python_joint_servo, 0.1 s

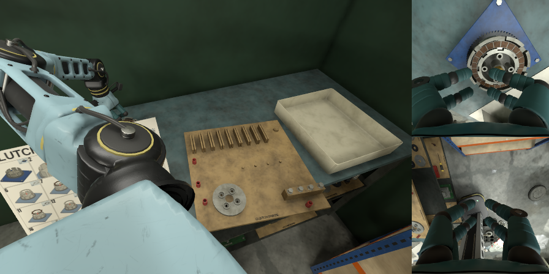R joints 92 64 -81 113 -85 100 -23, 434 -258 274, 0 0 -100, -30 -96 0, 15, tips 19 -16 131, 19 15 131, -19 16 131, -19 -16 131. L joints 66 120 -108 70 -63 59 -118, 73 733 105, -1 1 -100, 52 -85 -1, 22, tips 19 19 109, 19 -19 109, -19 -19 109, -19 19 109. Torso joints 743. Base. Head 58 49. Camera 92 68 640, 34 56 -75, 85 -52 0
right.servo_j([1.611, 1.110, -1.418, 1.968, -1.484, 1.738, -0.403])
right.gripper.move(0.015)
right.move_thumb(0.019, -0.016, 0.131)
right.move_index(0.019, 0.015, 0.131)
right.move_middle(-0.019, 0.016, 0.131)
right.move_ring(-0.019, -0.016, 0.131)
left.servo_j([1.146, 2.102, -1.884, 1.230, -1.096, 1.027, -2.058])
left.gripper.move(0.022)
left.move_thumb(0.019, 0.019, 0.109)
left.move_index(0.019, -0.019, 0.109)
left.move_middle(-0.019, -0.019, 0.109)
left.move_ring(-0.019, 0.019, 0.109)
torso.move(0.743)
base.move(0.000, 0.000, 0.000)
head.move(1.020, 0.850)

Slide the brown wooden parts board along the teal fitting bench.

right.move_thumb(0.019, -0.016, 0.130)
right.move_ring(-0.019, -0.015, 0.130)
left.servo_j([1.080, 2.166, -1.795, 1.381, -1.138, 1.027, -1.957])
left.move_ring(-0.019, 0.020, 0.109)
head.move(1.019, 0.850)
